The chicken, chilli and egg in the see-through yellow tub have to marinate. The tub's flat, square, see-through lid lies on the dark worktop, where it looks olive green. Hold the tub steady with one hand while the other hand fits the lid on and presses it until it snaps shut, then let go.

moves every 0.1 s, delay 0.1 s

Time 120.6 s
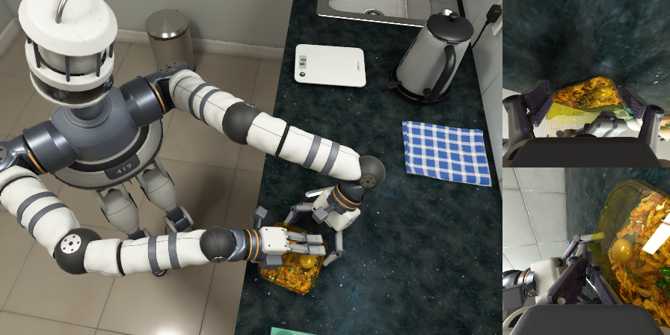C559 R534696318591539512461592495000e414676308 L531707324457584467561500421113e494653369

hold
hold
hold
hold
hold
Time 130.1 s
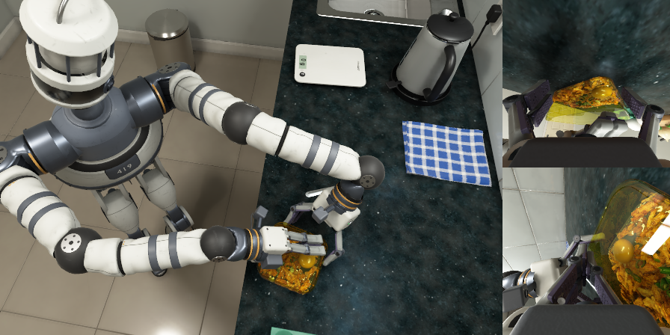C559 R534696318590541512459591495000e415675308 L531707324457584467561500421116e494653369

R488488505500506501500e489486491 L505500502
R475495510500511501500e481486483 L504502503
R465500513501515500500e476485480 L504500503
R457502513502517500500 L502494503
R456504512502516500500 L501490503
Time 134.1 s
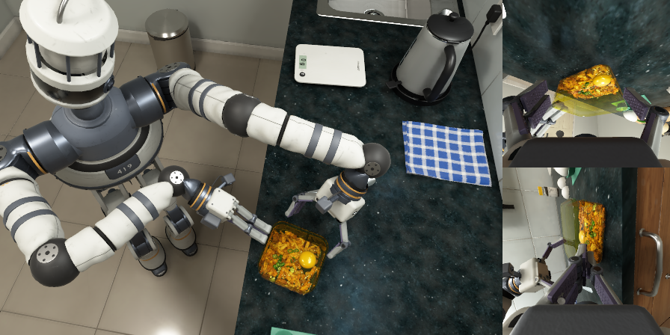C559 R504700327584542465461591516000e406671301 L532699326458584467562500421117e494649371

hold
hold
hold
hold
hold
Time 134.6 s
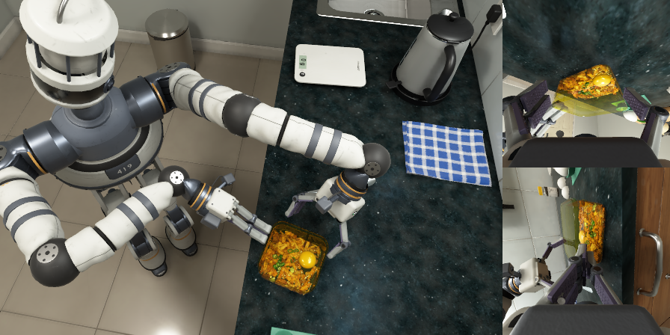C559 R504700327584542465461591516000e406671301 L532699326458584467562500421117e494649371

hold
hold
hold
hold
hold
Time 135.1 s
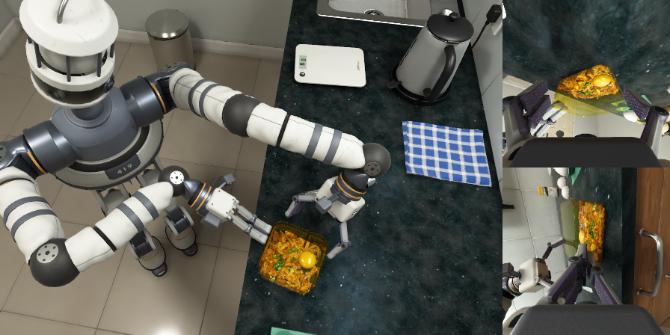C559 R504700327584542465461591516000e406671301 L532699326458584467562500421117e494649371

hold
R501501498 L498501500
R501503498499500499500 L498502500
R501505498499499498500 L498502500
R501505499499499498500 L498502501500500501500
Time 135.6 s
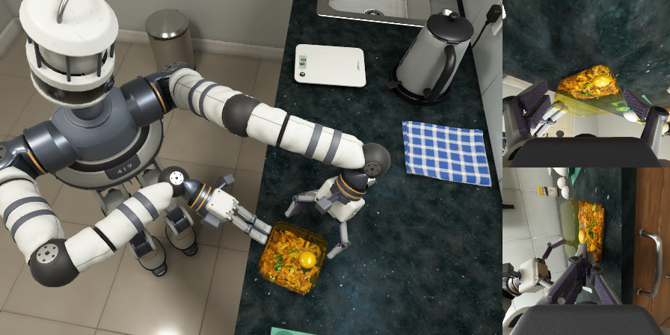C559 R504701326584541465462591516000e406672300 L532700326458584467562500421117e494649371

hold
hold
hold
R502502499 L499502500
R502503499 L499503501
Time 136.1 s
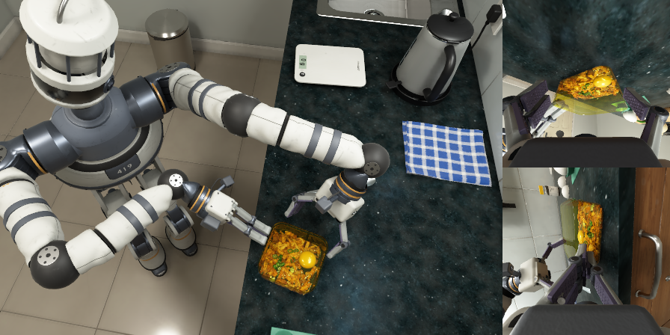C559 R504702326585540465463592515000e406673300 L532700326457584466562500422117e494649371

hold
R501501499
R501501499
hold
hold
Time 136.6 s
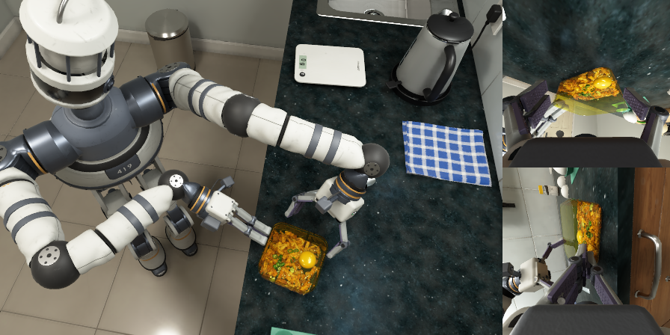C559 R504702327585540465463592515000e406673300 L532700326457584466562500422117e494649371

hold
hold
hold
hold
hold
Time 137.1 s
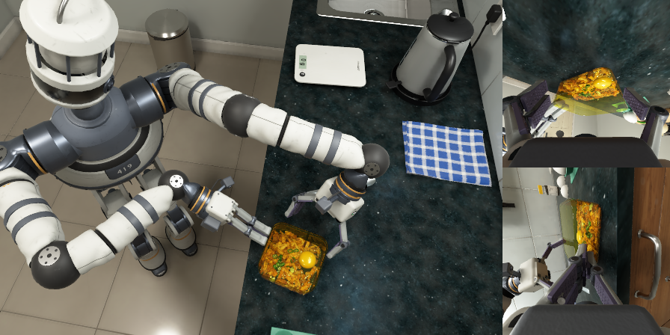C559 R504703327585540465463592515000e406673300 L532700326457584466562500422117e494649371

hold
hold
hold
hold
hold
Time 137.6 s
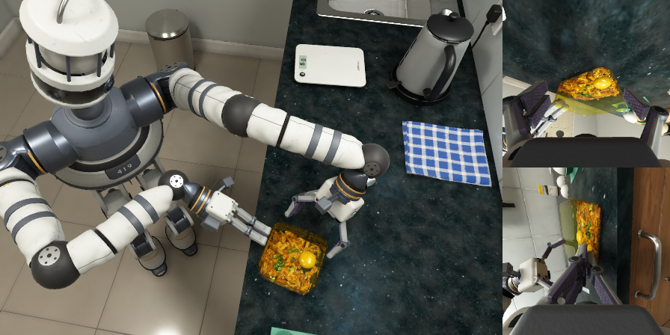C559 R504703327585540465463592515000e406673300 L532700326457584466562500422117e494649371

hold
hold
hold
hold
hold
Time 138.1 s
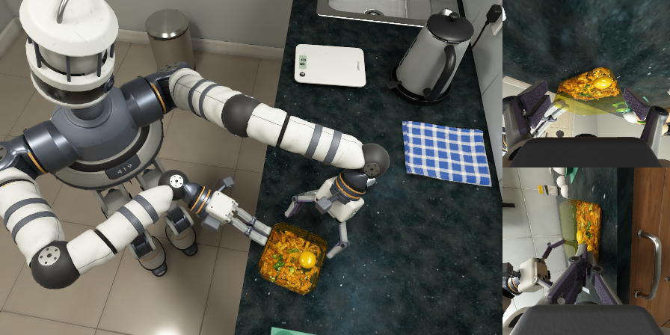C559 R504703327585540465463592515000e406673300 L532700326457584466562500422117e494649371

hold
hold
hold
hold
hold
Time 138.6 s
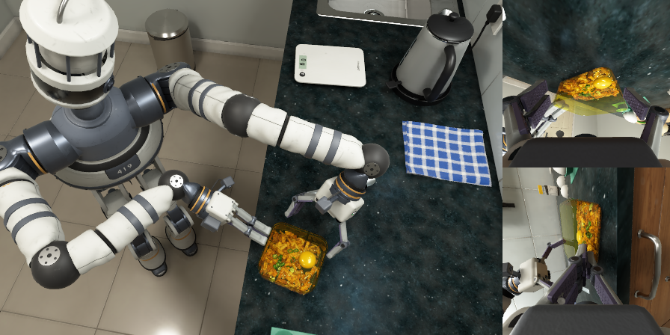C559 R504703327585540465463592515000e406673300 L532700326457584466562500422117e494649371

hold
hold
hold
hold
hold
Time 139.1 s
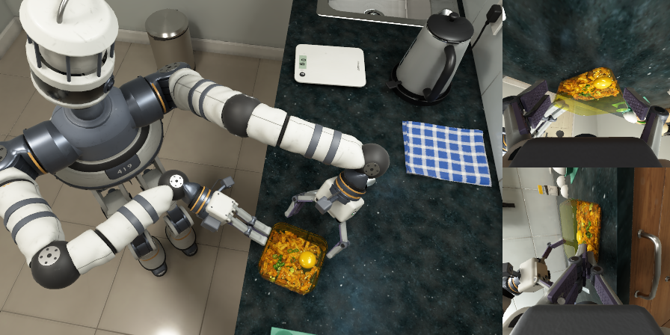C559 R504703327585540465463592515000e406673300 L532700326457584466562500422117e494649371

hold
hold
hold
hold
hold
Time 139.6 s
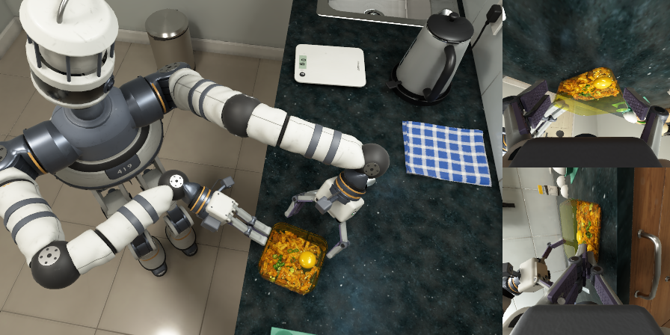C559 R504703327585540465463592515000e406673300 L532700326457584466562500422117e494649371

hold
hold
hold
hold
hold
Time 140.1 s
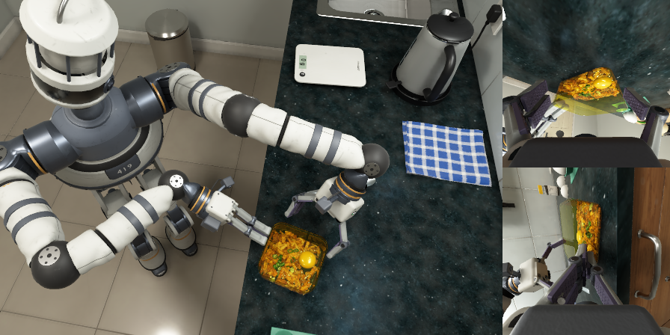C559 R504703327585540465463592515000e406673300 L532700326457584466562500422117e494649371

hold
hold
hold
hold
hold
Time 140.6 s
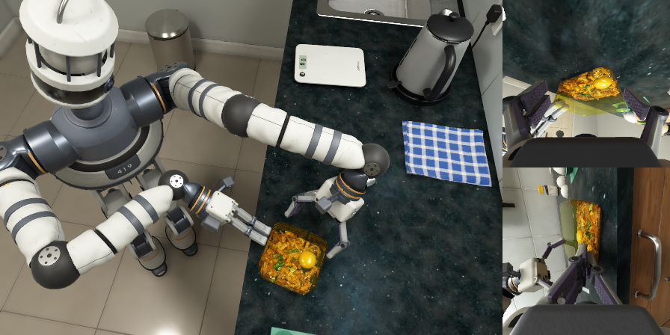C559 R504703327585540465463592515000e406673300 L532700326457584466562500422117e494649371

hold
hold
hold
hold
L498501499
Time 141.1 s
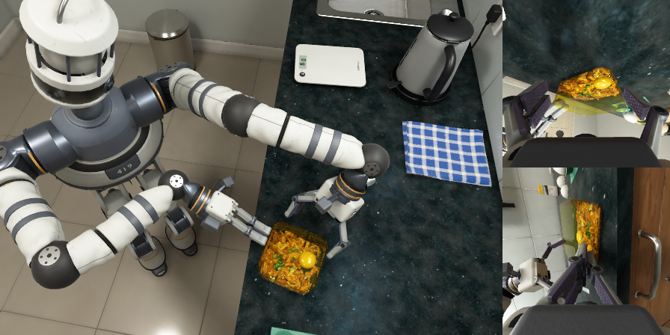C559 R504703327585540465463592515000e406673300 L532700326457584466562500422117e494649371

hold
hold
L499501500
hold
hold
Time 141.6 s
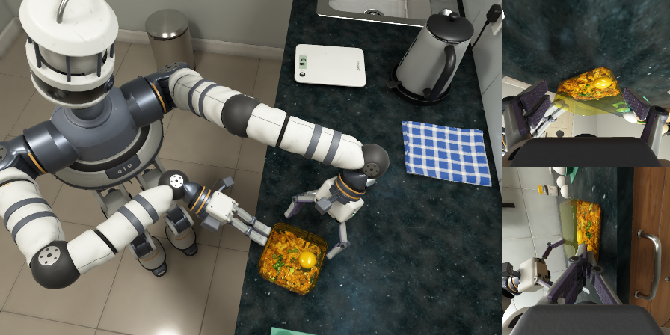C559 R504703326585540465463592515000e406673300 L532701326457584466562500422117e494649371

hold
hold
hold
hold
hold
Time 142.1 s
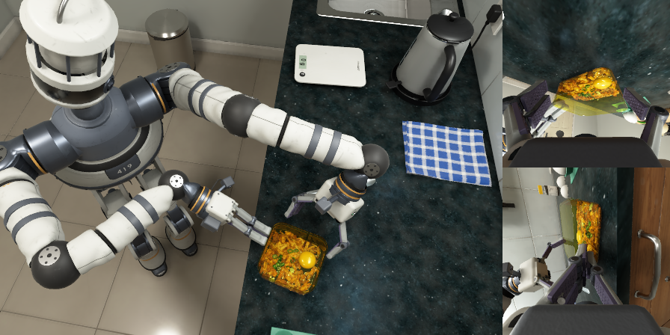C559 R504703326585540465463592515000e406673300 L532701326457584466562500422117e494649371

hold
hold
hold
hold
hold
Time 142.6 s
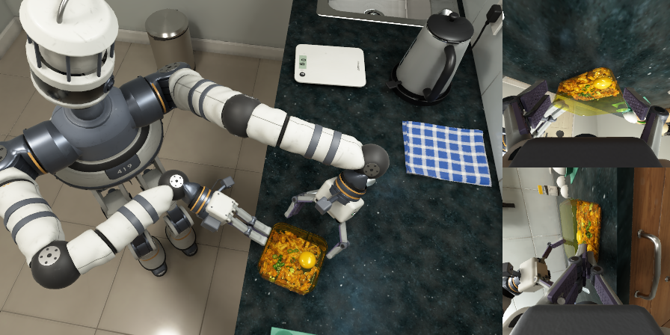C559 R504703326585540465463592515000e406673300 L532701326457584466562500422117e494649371

hold
hold
hold
hold
hold
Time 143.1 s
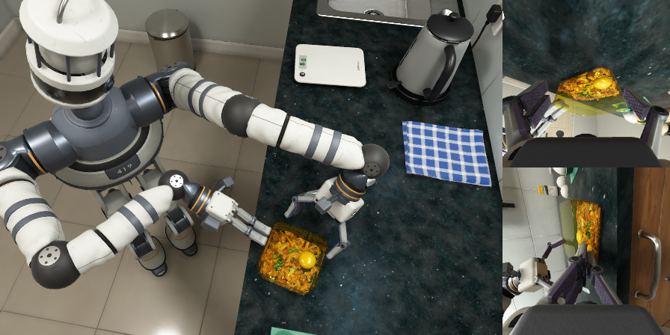C559 R504703326585540465463592515000e406673300 L532701326457584466562500422117e494649371

hold
hold
hold
hold
hold
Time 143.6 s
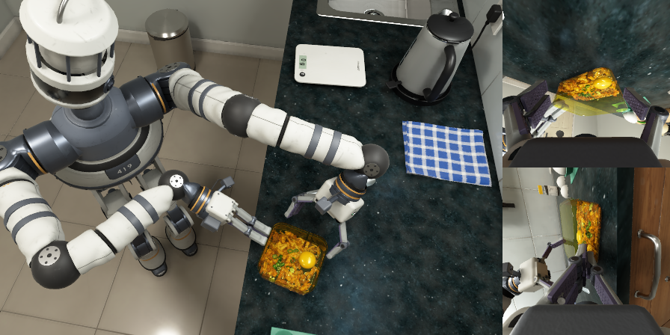C559 R504703326585540465463592515000e406673300 L532701326457584466562500422117e494649371

hold
hold
hold
hold
hold
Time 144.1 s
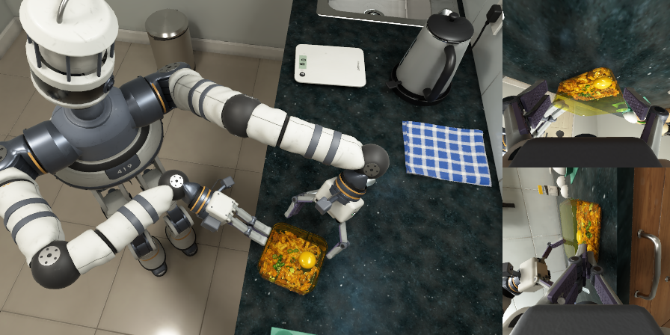C559 R504703326585540465463592515000e406673300 L532701326457584466562500422117e494649371

hold
hold
hold
hold
hold
